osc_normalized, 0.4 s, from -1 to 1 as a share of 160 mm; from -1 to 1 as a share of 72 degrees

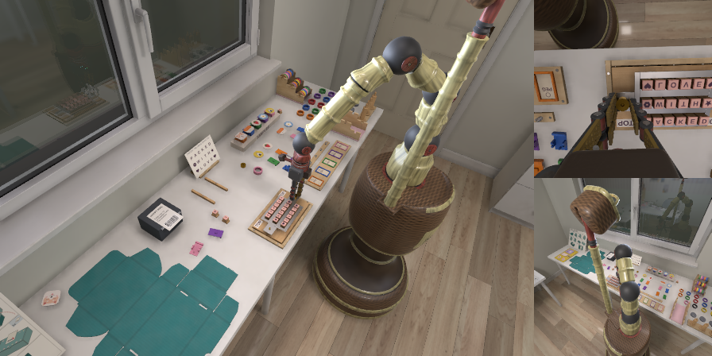R 272 412 54, 0 -1 -100, -33 94 -1, 23. Base. Camera -306 1141 1085, 50 -48 -72, -64 -77 7

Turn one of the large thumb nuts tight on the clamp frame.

[-0.004, -0.006, 0.000, 0.000, -0.003, -0.554, 0.79, 0.000, 0.000, 0.000]
